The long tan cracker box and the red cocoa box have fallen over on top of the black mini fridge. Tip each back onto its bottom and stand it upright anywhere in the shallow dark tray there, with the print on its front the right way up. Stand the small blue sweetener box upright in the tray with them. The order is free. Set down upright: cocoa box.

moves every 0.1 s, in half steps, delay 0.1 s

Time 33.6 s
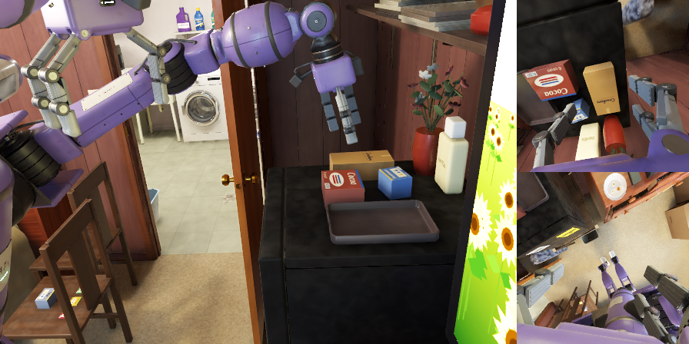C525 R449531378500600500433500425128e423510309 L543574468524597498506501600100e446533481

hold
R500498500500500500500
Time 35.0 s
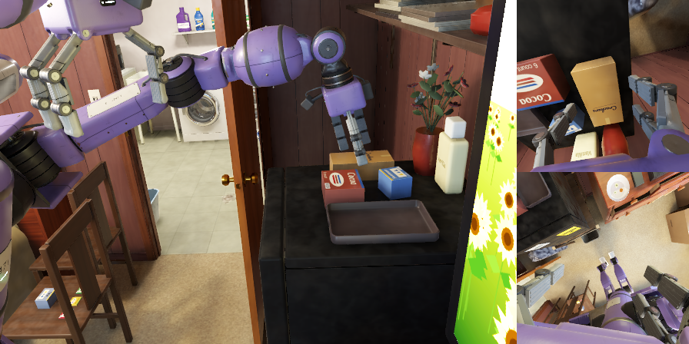C525 R449531378500600500435500424128e422510309 L548587468525597498507500600100e450541479

R500500500 L504516499
L504512499
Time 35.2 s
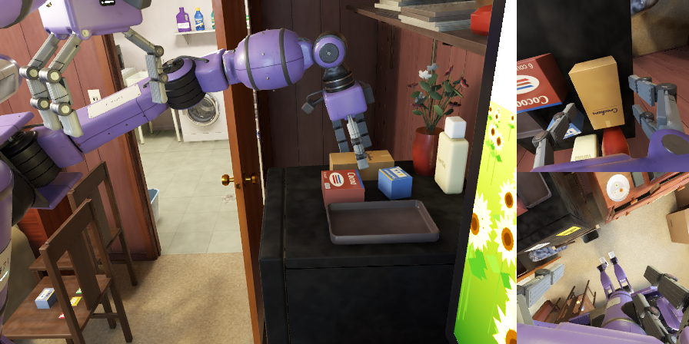C525 R449531378500600500435500424128e422510309 L549589467526597498507500600100e450542479

L502506500
hold
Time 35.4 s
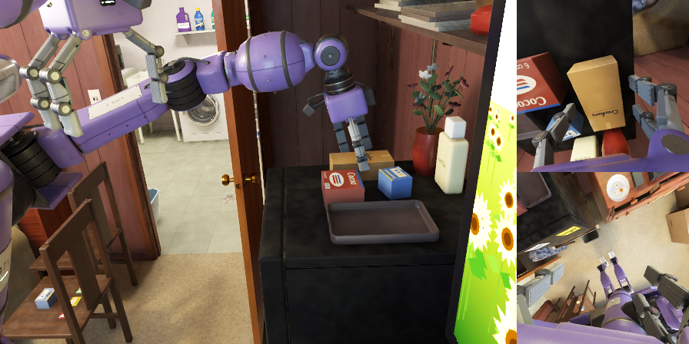C525 R449531378500600500435500424128e422510309 L549590467526597498507500600100e450543479

hold
L500500500500500500466
hold
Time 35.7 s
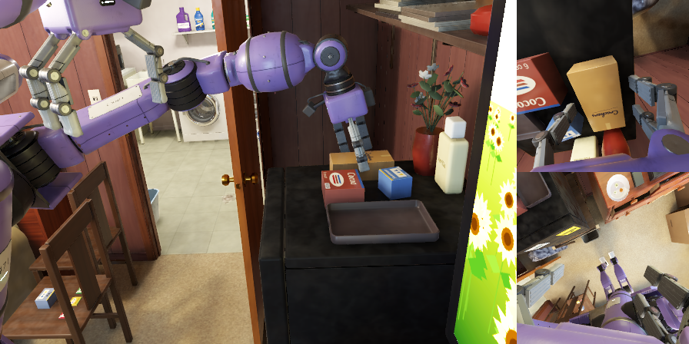C525 R449531378500600500435500424128e422510309 L549590467526597498507500600100e450543479

hold
hold
hold
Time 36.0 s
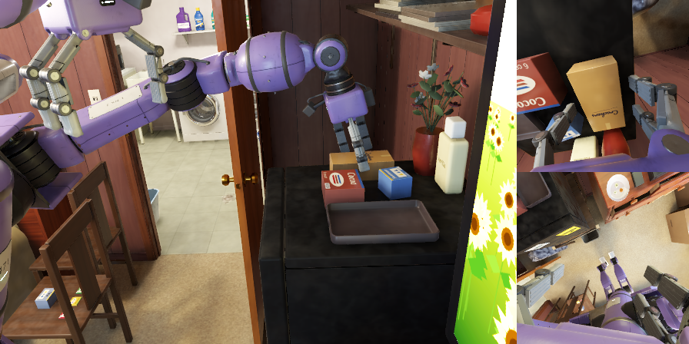C525 R449531378500600500435500424128e422510309 L549590467526597498507500600100e450543479

hold
hold
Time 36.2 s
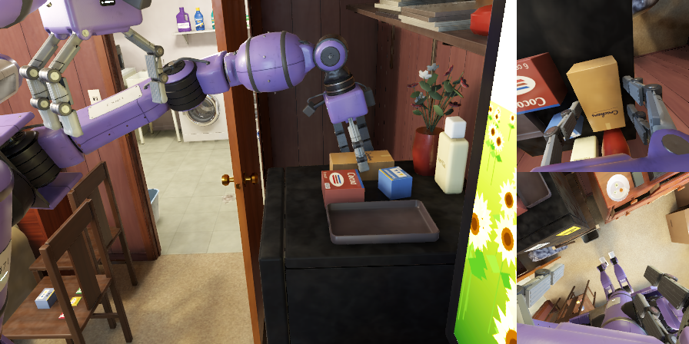C525 R449531378500600500435500424128e422510309 L549590467526597498507500600073e450543479

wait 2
L500500500500500500497
hold
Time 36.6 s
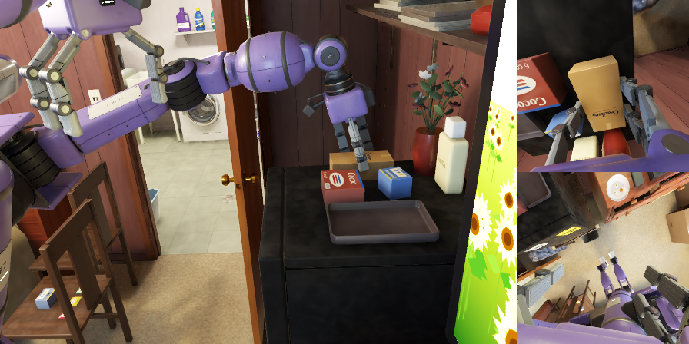C525 R449531378500600500435500424128e422510309 L549590467526597498507500600068e450543479

hold
hold
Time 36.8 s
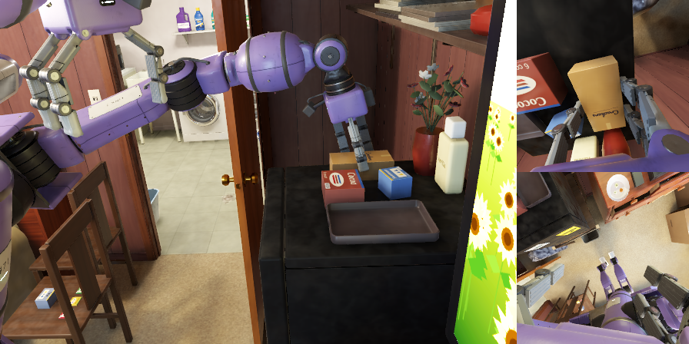C525 R449531378500600500435500424128e422510309 L549590467526597498507500600068e450543479

hold
R519500513499498496473 L500486500501500494500
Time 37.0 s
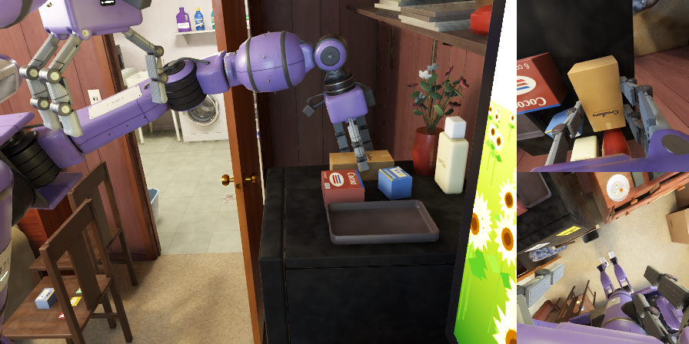C525 R449531378500600500435500424128e422510309 L549590467526597498507500600068e450543479

R542502529500496492500 L500472500500502490500
R563504546501492488500e523492539 L496456501499504485500e471464536
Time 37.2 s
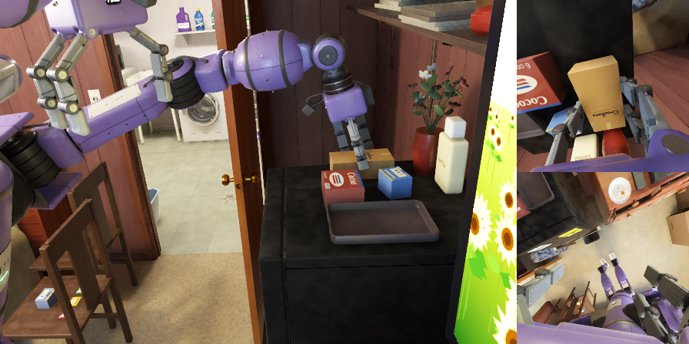C525 R452531380502600500436501423128e423510310 L549588467528596499507499600068e450542480

R577504554500490484500e527492548 L486446497498506481500e459456552
R584504560500490482500e532496555 L468434488498508475500e438450576
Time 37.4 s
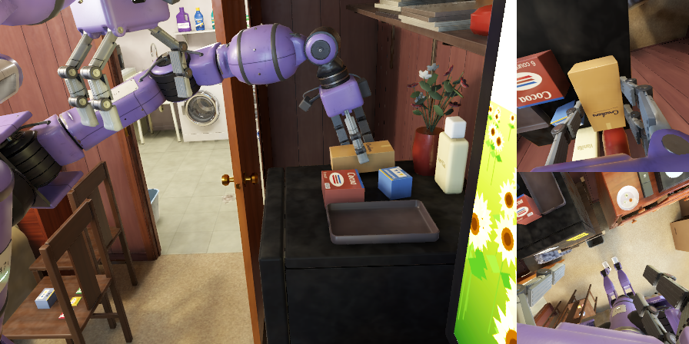C525 R460531385507600500439504421121e426509315 L548583467534594498509499600068e447538484

R588506561500490482500e533498558 L451430482499510469500
R588504561501490480500e529500557 L442432478500510467500
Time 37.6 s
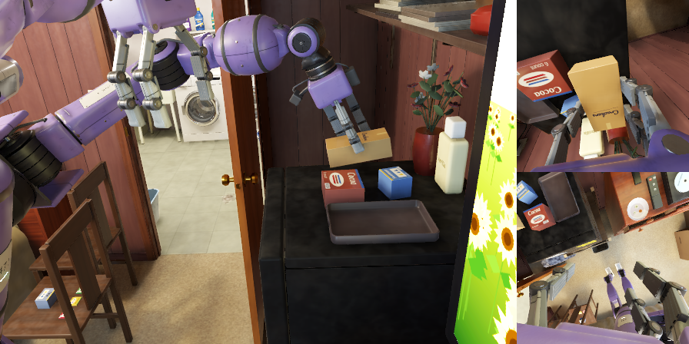C525 R470532392513599501442508419101e430509321 L544576466544590496512498599068e440533492

R588504561501490480500e527502558 L441440473498512467500
R590506561501490480500e529506559 L447454471498512467500
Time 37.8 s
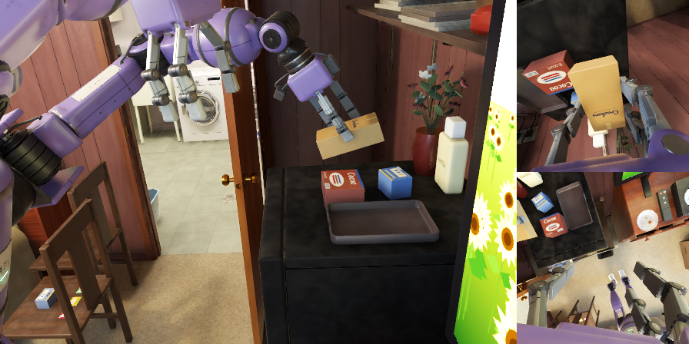C525 R479532399520598501446512417101e433508328 L538569463556583495515496599068e431528502

R592504562503490480500e525506558 L460458472500512467500
R592504562503490480500e524508561 L468470472499512469500
